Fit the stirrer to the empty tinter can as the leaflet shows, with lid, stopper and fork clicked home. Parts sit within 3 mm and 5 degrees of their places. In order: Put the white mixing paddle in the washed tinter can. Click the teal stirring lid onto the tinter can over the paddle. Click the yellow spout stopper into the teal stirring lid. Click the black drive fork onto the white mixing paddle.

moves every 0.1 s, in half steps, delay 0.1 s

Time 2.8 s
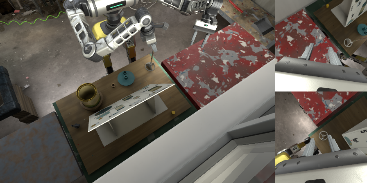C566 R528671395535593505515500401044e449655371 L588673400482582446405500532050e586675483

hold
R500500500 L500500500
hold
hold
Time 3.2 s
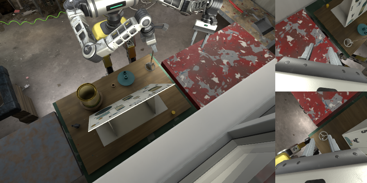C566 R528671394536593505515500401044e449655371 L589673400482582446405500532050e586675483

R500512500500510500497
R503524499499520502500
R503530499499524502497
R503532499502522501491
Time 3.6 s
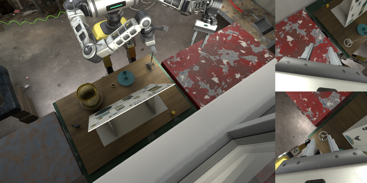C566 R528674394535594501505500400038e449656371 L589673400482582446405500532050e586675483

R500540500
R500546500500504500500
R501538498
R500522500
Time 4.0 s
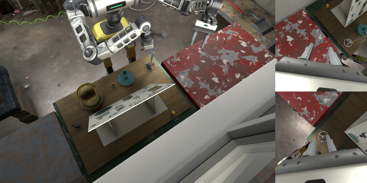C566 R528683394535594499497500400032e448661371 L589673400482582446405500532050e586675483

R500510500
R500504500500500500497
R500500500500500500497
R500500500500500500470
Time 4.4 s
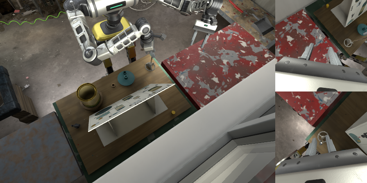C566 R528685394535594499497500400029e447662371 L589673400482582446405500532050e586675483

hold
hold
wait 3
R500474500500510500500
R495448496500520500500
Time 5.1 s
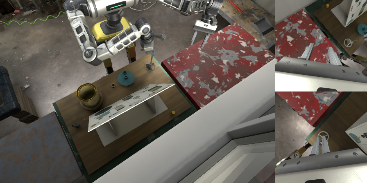C566 R528685394535594499497500400007e447662371 L589673400482582446405500532050e586675483

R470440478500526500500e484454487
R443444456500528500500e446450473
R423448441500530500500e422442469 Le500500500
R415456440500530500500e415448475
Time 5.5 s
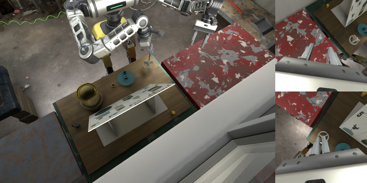C566 R522674389535594493479500402007e443654369 L589673400482582446405500532050e586675483

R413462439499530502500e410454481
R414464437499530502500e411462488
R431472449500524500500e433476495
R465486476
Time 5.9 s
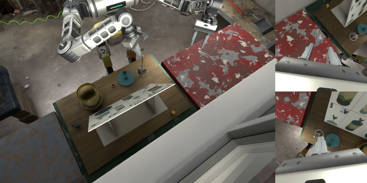C566 R504665376532593485458500409000e423644364 L589673400482582446405500532050e586675483

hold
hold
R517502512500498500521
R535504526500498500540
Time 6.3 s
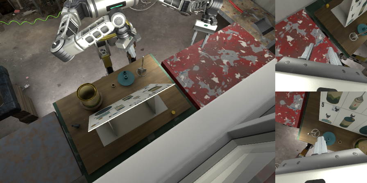C566 R499663373532593483453500412000e419643364 L589673400482582446405500532050e586675483

R552510537499496502540
R557516540499496502513
R546522535502496501500
R531528524
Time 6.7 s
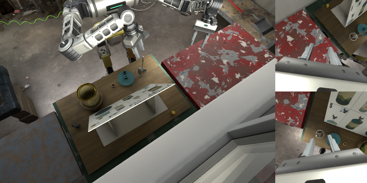C566 R509665380531594484456500410044e429642365 L589673400482582446405500532050e586675483

R517524512500498500500
R506518502
R500512500
hold
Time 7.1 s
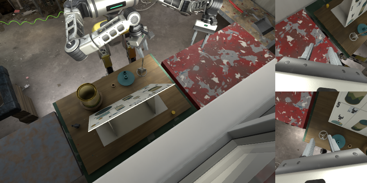C566 R513670383531594485457500410044e434644366 L589673400482582446405500532050e586675483

R500502500
hold
hold
hold
R503524499500500500494
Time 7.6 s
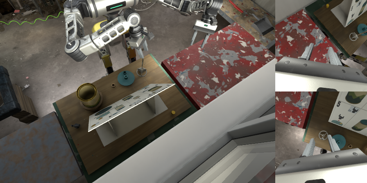C566 R513671383531594485457500410044e433644366 L589673400482582446405500532050e586675483

R506550496500500500488
R504560495
R501554498
R500538500
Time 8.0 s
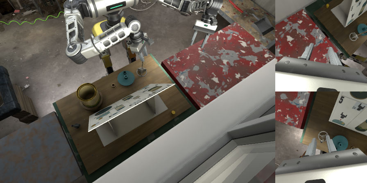C566 R514681382531594485457500410032e433649365 L589673400482582446405500532050e586675483

R500522500
hold
R500502500500500500497
R500500500500500500497
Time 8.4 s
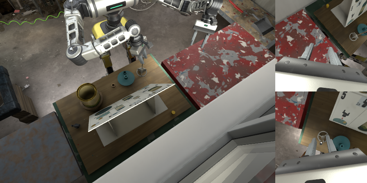C566 R514685382531594485457500410032e432652365 L589673400482582446405500532050e586675483

hold
hold
R500500500500500500468
hold
hold
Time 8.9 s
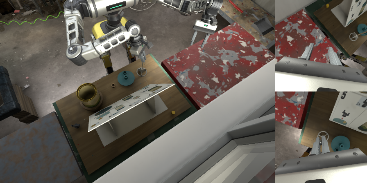C566 R514685382531594485457500410007e432652365 L589673400482582446405500532050e586675483

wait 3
R500474500500508500500
R497448497500516500500
R478432484500520500500
R455430468500524500500
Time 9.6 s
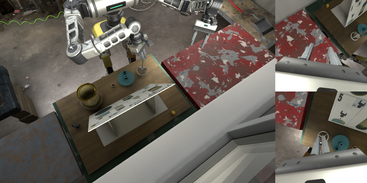C566 R514680382530594483452500412007e433649365 L589673400482582446405500532050e586675483

R435436455500526500500
R422446447500526500500e424454496
R418454443500526500500e416460499
R417458440500526500500e420466505
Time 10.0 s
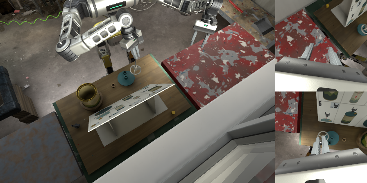C566 R501666373527594478436500423007e422640364 L589673400482582446405500532050e586675483

R417462440500524500500e417468510
R414462442500524500500
R414464442499526502500e428478517
R415464440499526502500e432476521
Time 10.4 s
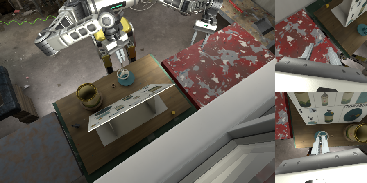C566 R482658360522594474423500436007e404634366 L589673400482582446405500532050e586675483

R417462440500526500500e439484522
R414464442500524500500e444486524
R414466442499526502500e448484526
R414468442500526500500e456490522
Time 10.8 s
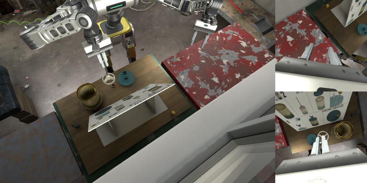C566 R464650348517594470412500452007e390630371 L589673400482582446405500532050e586676483

R412474441500526500500
R414484442497526501500
R429504452497524501500
R451522466500522500500
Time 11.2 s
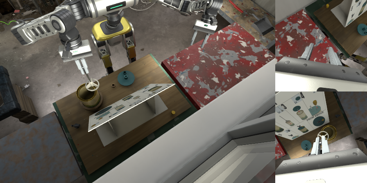C566 R445644335510594467405500470007e381630375 L589673400482582446405500532050e586675483

R475526483500516500500
R492518494
R500510500
R502506501
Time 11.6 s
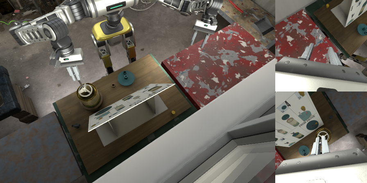C566 R438649330507594466402500481007e378633377 L589673400482582446405500532050e586675483

hold
R500502500
hold
hold
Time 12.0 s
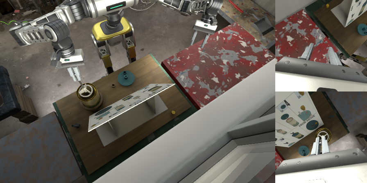C566 R438650330506594466402500481007e378633377 L589673400482582446405500532050e586675483

hold
R500522500
R502550501500498500500
R500574500
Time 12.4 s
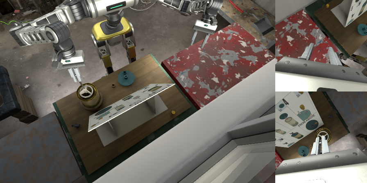C566 R438653330506594466402500481007e377634377 L589673400482582446405500532050e586675483

R500584500
R500590500
R500590500e486524507
R499578502502500501500e489518506
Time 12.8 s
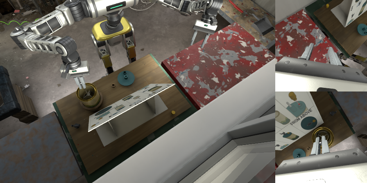C566 R438672330507594466402500480007e373641378 L589673400482582446405500532050e586675483

R499562502e491514505
R500540500
R500520500500500500529
R500506500
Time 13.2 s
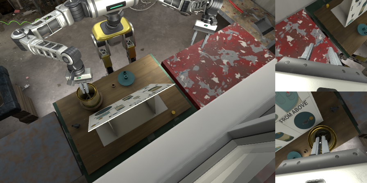C566 R438684330506594466402500480008e370644380 L589673400482582446405500532050e586675483

hold
R500500500
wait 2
R500460500
R505422504
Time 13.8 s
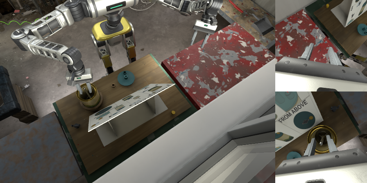C566 R438684330506594467402499480036e370645380 L589673400482582446405500532050e586675483

R523422518500508500500
R543448536500516500505
R563486551500520500500
R574518560500520500504
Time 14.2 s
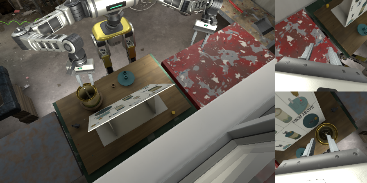C566 R444669335504594466401500488041e375640377 L589673400482582446405500532050e586675483

R575540563502518501500e558492471
R574550560502518501504e565494471
R573552559501520498500
R573552559501520498500
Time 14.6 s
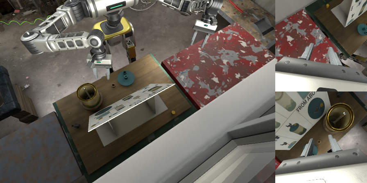C566 R461678349499594466400499502049e388638370 L589673400482582446405500532050e586675483

R573554559503520499500
R571556558500520500500
R569558558500518500500
R565558556501518498500
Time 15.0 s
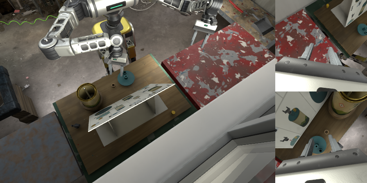C566 R476690362494594467401499517049e407640365 L589673400482582446405500532050e586675483

R553556544501520498500
R539552532501518498500
R522538516501510498500e532510503
R506522507e508504501
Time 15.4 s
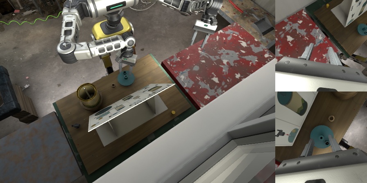C566 R487702370490594468405500530049e423646364 L589673400482582446405500532050e586675483

R500510500500500500500
R498506499
hold
hold
hold
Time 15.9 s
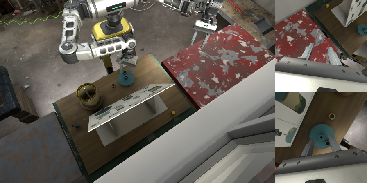C566 R487704370490594468405500530049e425647364 L589673400482582446405500532050e586676482

R500518496500500500495
R498536490500500500489
R499542491
R500538496
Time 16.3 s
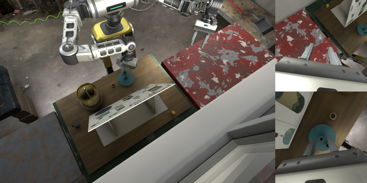C566 R487709369490594468405500531038e424649364 L589673400482582446405500532050e586676482

R500526500
R500516500
hold
R500502500500502500497
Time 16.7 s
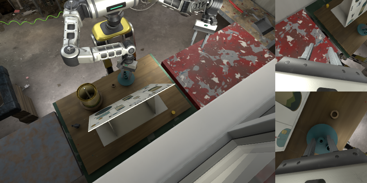C566 R487714369490594468405500530038e424652364 L589673400482582446405500532050e586676482

hold
R499500502500500500464
hold
hold
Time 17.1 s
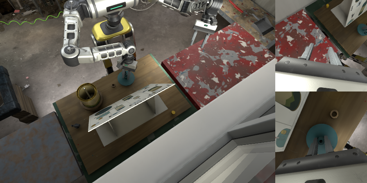C566 R487714369490594468405500531022e425652364 L589673400482582446405500532050e586676482

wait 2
R503474499500486500500
R503448499500470500500
R499436497500462500500
R496436494500462500500
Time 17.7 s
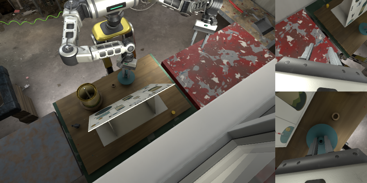C566 R487709369493594467402500520021e423650364 L589673400482582446405500532050e586676482

R490436487500462500500
R483436484502462501500
R475438478500462500500
R470442474500462500500
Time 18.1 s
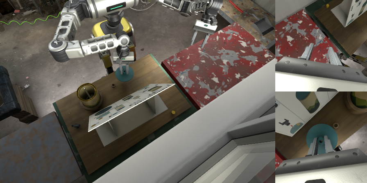C566 R485695367503594467400500491021e414643364 L589673400482582446405500532050e586676482

R464448472500462500500
R461454468500462500500
R458458467500462500500
R455460463500462500500
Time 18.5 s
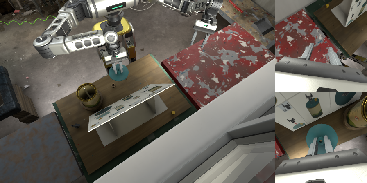C566 R477683361512594469407500463021e400640366 L589673400482582446405500532050e586676482

R453462462499462502500e436496523
R453466462499462502500e442498523
R452470464500462500500e444506524
R450470464500462500500e453504523
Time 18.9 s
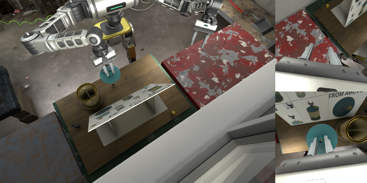C566 R467675353520594474421500438021e386639371 L589673400482582446405500532050e586676482

R449470461499462502500
R449472461499462502500
R448474463500462500500
R448476463500462500500
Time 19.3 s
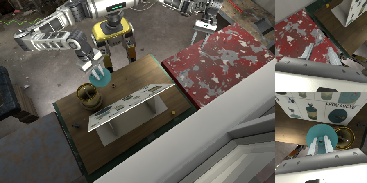C566 R456669344526594481442500419021e377641376 L589673400482582446405500532050e586676482

R447478460498462499500
R447484460498462499500
R452494464499460502500
R460504472499460502500
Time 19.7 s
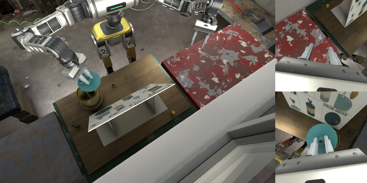C566 R445664336532594489467500406021e372642379 L589673400482582446405500532050e586676482

R475514483500462500500
R488518493500466500500
R494516498499478502500
R500510500
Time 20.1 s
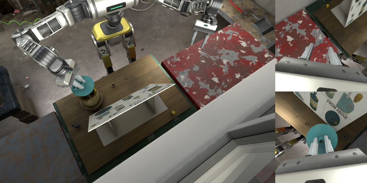C566 R439667332533594498495500400021e372644378 L588673400482582446405500532050e586676482

R500506500
hold
hold
hold
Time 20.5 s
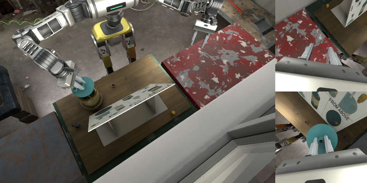C566 R438668332533595499498500400021e372644378 L589673400482582446405500532050e586676482

R501508503501498498500
R501518503
R500528500
R501534498
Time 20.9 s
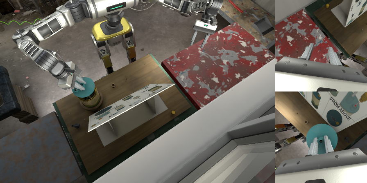C566 R439671332533594500499500400021e372645379 L589673400482582446405500532050e586676482

R500538500
R500540500
R500538500
R500534500
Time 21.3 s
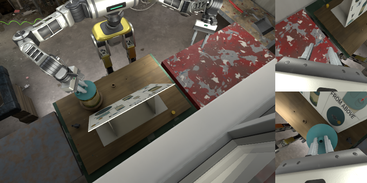C566 R439679332533594500499500400021e370648380 L589673400482582446405500532050e586676482

R500526500
R500522500
R500516500
R500522500
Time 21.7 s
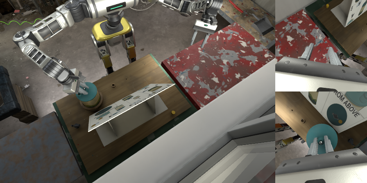C566 R439684332534594499499500400021e369649380 L588673400482582446405500532050e586676482

R500522500
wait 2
R500510500
R500502500502500501515
R502500501
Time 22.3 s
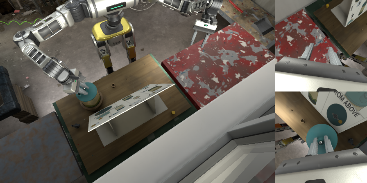C566 R439684332534594499499499400021e369649380 L589673400482582446405500532050e586676482

hold
hold
R498492499
R498458499e505478498
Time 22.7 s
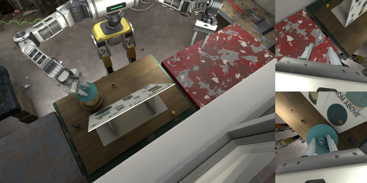C566 R439684332534594500499500400036e369649380 L589673400482582446405500532050e586676482

R496426498e512472492
R473436486e506484496
R449466472500496500507e496492505
R433486463
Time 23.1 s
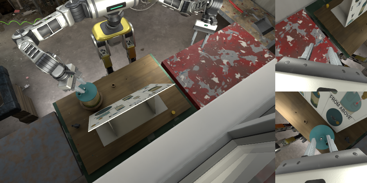C566 R437672331534594500500500400036e371645379 L589673400482582446405500532050e586676482

R433492463500496500514
R444496469500494500500
R459498478
R480500487500498500500
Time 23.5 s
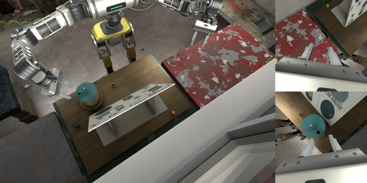C566 R423670323534594501503500400050e370645380 L589673400482582446405500532050e586676482

hold
hold
hold
B501500499
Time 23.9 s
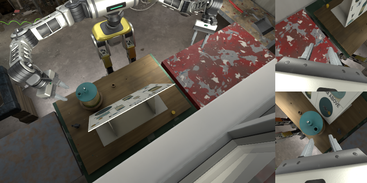C566 R420670322534594502504500400050e370645380 L589673400482582446405500532050e586676482

B505500490
B513500473
R496502498 B522499455
R496504499500500500500 L498502493 B529498443
